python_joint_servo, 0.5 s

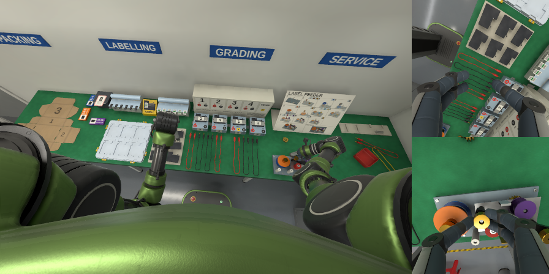R joints 47 27 46 26 -103 42, 433 -535 89, -1 -1 -100, -1 -100 1, 17, tips 0 -18 144, 12 16 145, -12 18 146. L joints -10 -11 132 -20 -85 -153, 423 199 310, 0 0 -100, 93 37 0, 38, tips 0 28 145, 12 -27 147, -12 -27 147. Torso joints 827. Base. Camera 96 4 1010, 42 4 -91, 10 -100 0
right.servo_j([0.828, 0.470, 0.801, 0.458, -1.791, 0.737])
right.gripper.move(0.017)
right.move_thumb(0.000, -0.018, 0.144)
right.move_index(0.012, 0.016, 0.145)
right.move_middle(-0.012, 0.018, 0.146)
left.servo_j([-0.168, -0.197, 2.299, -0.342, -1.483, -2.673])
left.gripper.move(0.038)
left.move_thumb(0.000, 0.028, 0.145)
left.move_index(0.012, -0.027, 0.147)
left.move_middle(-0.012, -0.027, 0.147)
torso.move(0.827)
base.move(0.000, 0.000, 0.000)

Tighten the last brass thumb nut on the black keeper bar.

right.servo_j([0.880, 0.248, 1.138, 0.710, -1.373, 1.517])
right.gripper.move(0.002)
right.move_thumb(0.000, 0.003, 0.134)
right.move_index(0.012, 0.001, 0.140)
right.move_middle(-0.012, 0.000, 0.139)
left.servo_j([-0.166, -0.199, 2.300, -0.340, -1.481, -2.674])
